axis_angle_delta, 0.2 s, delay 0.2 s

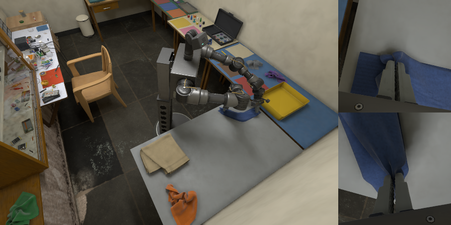R 444 -8 811, -1 0 -100, -27 -96 0, 5. L 738 41 810, 30 -34 -89, -75 -66 0, 3. Base. Camera 126 -976 2038, -12 55 -83, 98 22 1

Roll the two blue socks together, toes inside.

right position: -0.1 1.0 -1.5; rotation: 0.62 -0.76 0.20 0.2; gripper: 0.0
left position: -0.2 1.0 -1.5; gripper: 0.0
base: 0.0 0.0 0.0
